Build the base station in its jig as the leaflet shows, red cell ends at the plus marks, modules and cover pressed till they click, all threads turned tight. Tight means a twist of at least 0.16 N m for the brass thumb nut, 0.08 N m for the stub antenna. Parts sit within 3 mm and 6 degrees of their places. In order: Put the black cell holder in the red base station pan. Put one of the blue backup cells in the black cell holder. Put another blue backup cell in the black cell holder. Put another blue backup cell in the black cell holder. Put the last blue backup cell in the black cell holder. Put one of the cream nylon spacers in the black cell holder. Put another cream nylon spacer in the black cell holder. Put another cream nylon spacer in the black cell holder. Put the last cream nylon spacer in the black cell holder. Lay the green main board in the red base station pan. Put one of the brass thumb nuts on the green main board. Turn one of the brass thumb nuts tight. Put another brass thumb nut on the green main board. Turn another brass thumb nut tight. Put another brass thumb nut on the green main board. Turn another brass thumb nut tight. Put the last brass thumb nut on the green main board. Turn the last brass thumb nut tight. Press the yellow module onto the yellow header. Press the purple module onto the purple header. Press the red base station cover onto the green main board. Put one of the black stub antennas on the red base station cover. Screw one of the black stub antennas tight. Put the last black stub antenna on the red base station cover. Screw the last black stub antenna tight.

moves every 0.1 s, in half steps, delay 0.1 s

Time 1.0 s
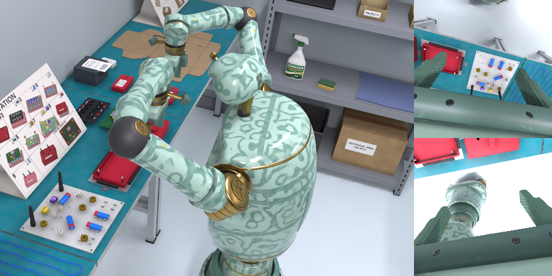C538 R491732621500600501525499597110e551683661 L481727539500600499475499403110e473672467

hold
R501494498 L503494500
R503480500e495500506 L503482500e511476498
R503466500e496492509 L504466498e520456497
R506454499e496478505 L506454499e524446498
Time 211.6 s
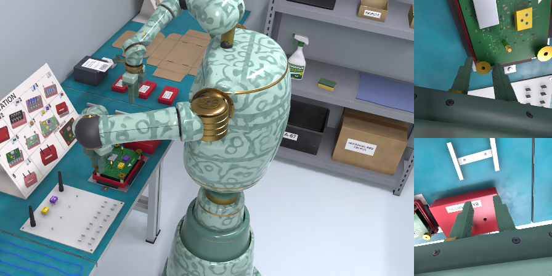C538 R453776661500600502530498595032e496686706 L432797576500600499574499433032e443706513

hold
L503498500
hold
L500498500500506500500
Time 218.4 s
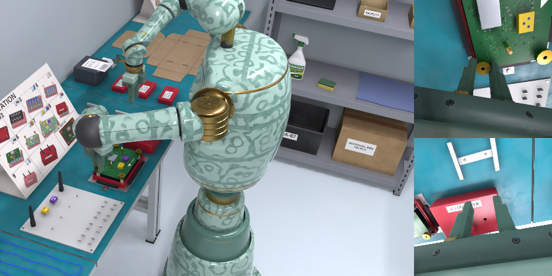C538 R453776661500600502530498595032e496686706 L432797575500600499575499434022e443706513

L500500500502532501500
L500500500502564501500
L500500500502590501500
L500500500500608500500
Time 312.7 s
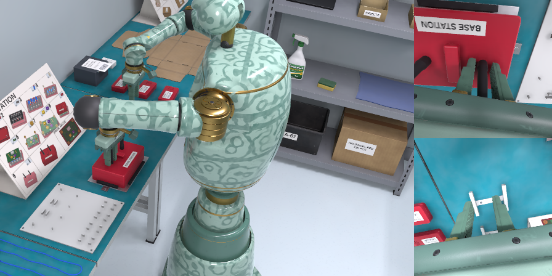C538 R453776661500600502471502404030e504708710 L443790579500600499465499406025e441694519

L502498501500398500500
L500500500500416500500
L501498498500436500500
L501498498500456500500
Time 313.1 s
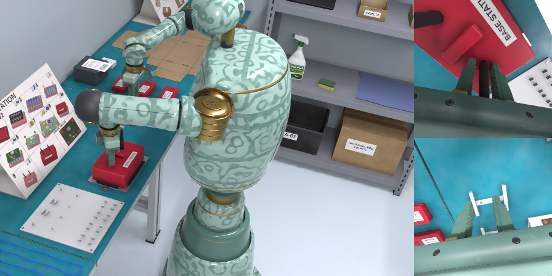C538 R453776661500600502471502404030e504708710 L443790579501600499541499409025e441691522

L500500500500478500500
L502500501500494500483
hold
L500498500
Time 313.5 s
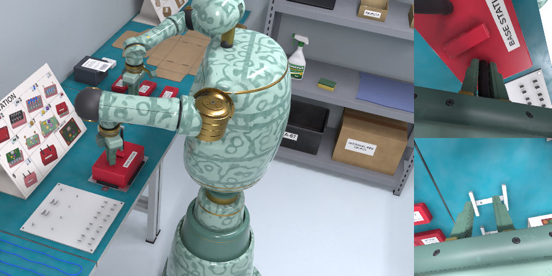C538 R453776661500600502471502404030e504708710 L443790579501600499550499414015e441690522

hold
L500498500500506500500
L500498500500532500500
L500498500502562501500
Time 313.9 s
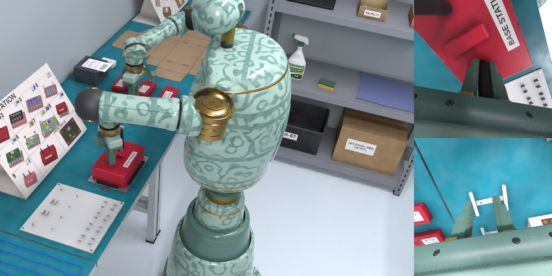C538 R453776661500600502471502404030e504708710 L443790579501600499541499409014e441691522

L500498500502588501500
L500498500500606500500
L500498500500614500500
L500498500502616501500e500512490
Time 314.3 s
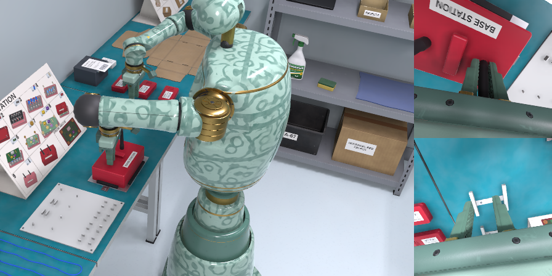C538 R453776661500600502471502404030e504708710 L443790579500600499466499406014e441695519

L500498500503614500500
L498498499501612498500
L498498499500616500500
L498498499502614501500
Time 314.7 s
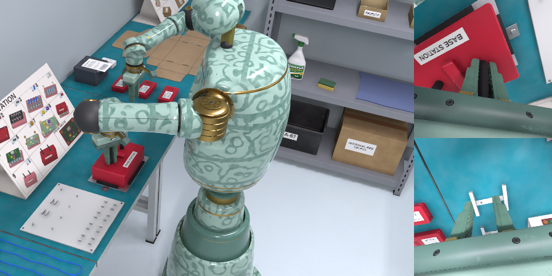C538 R453776661500600502471502404030e504708710 L443790579501600499406500467014e441698517

L498498499502614501500
L498498499502616501500
L497498498500614500500
L497498498500614500500
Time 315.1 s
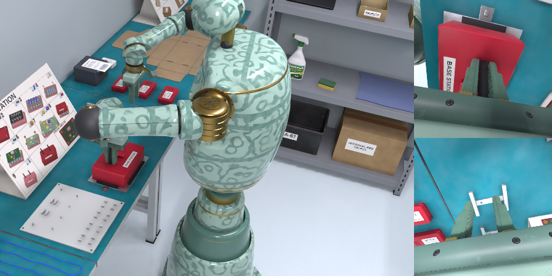C538 R453776661500600502471502404030e504708710 L443790579501600499414501551014e442702515

L497498498502616501500e502508494
L497500498502614501500
L497500498502614501500
L497500498502614501500
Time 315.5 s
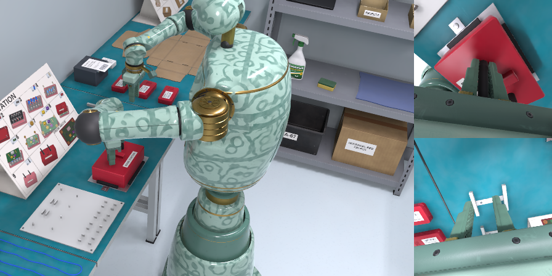C538 R453776661500600502471502404030e504708710 L443790579501600499485501599014e442704514

L497500498502614501500
L496500499502612501500
L496500499500598500500
L496500499500582500500
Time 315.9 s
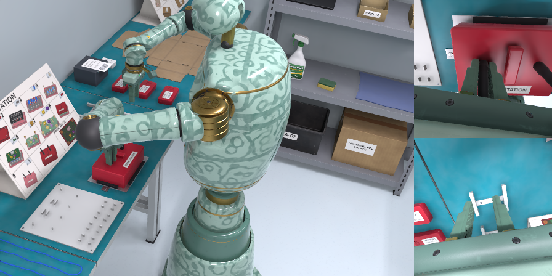C538 R453776661500600502471502404030e504708710 L443791579501600499563500578014e443707512

L496500499502564501500
L497500498502544501500
L497498498500524500500
hold
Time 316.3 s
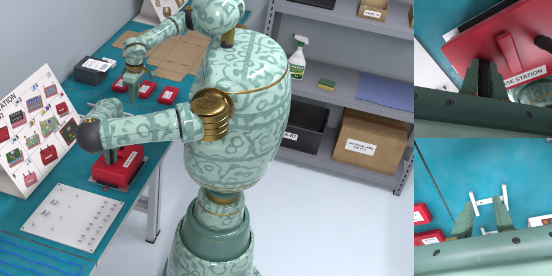C538 R453776661500600502471502404030e504708710 L443791580501600500585500553015e443708512

hold
L498498496499502502510
L498498496499502502509
L501500498500500500500
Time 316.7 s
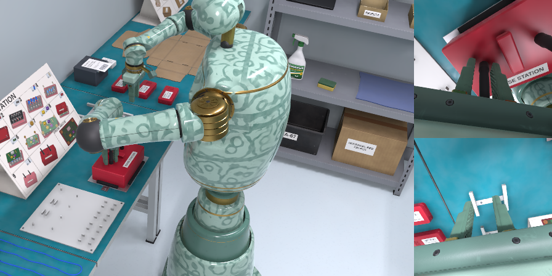C538 R453776661500600502471502404030e504708710 L443790579500600499586500551024e443708512

hold
L502498501
L500482500
L501460498
L503432500
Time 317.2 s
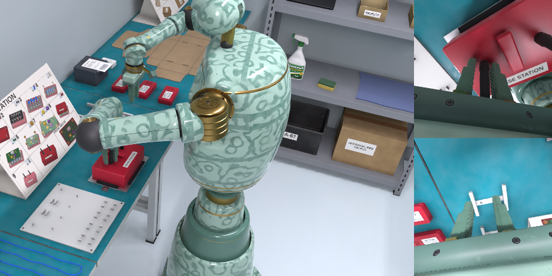C538 R453776661500600502471502404030e504708710 L443788579501600499586500551024e443705511

L501410498
L497394488500500500500
L494392471500500500506e508420461
L486418438
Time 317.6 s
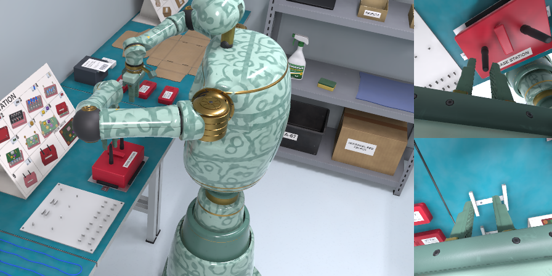C538 R453776661500600502471502404030e504708710 L442767577500600500586500551025e443690505

L477450405498500499505
L472482389
L470506387498500499505
L473518394
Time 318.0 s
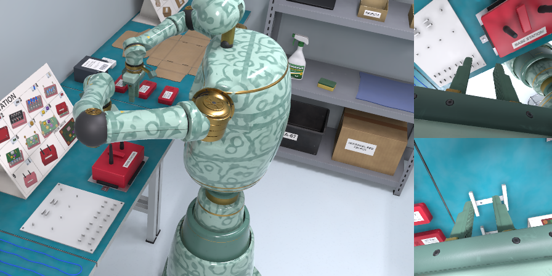C538 R453776661500600502471502404030e504708710 L437758557500600500586500551040e452688484

L478522408
L484524434
L490524459
L496516482
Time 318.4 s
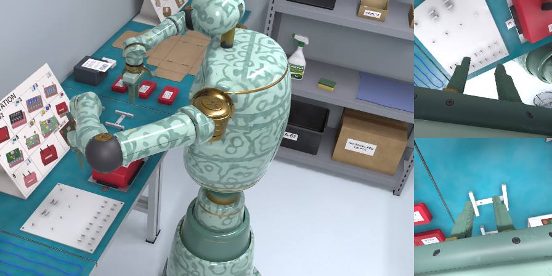C538 R453776661500600502471502404030e504708710 L433763540501600500586500551040e458692474

L499508494
hold
hold
L500500500
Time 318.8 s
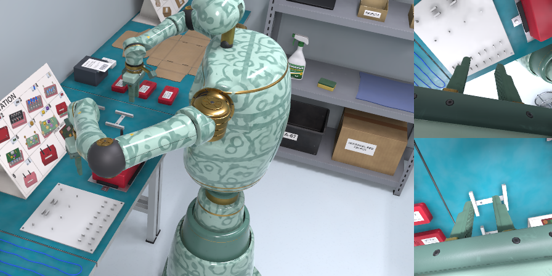C538 R453776661500600502471502404030e504708710 L432765538501600499586500551040e459693473

hold
hold
hold
hold
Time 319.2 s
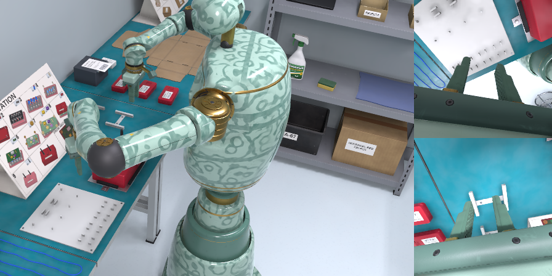C538 R453776661500600502471502404030e504708710 L432765538501600499586500551040e459693473

hold
hold
hold
hold
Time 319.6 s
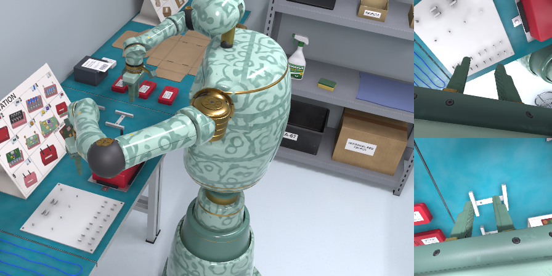C538 R453776661500600502471502404030e504708710 L432765538501600499586500551040e459693473

done
